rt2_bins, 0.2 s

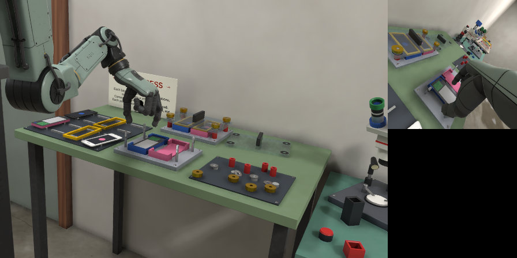R 509 -71 91, 0 -1 -100, 13 -99 1, 41, tips 20 15 149, 19 97 150, 8 52 85, -14 50 74. Camera -491 -542 431, 91 27 -31, 31 -95 8

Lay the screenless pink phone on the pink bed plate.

0 129 141 130 128 128 157 165 128 128 128 128 128 128 128 128 129 128 128 130
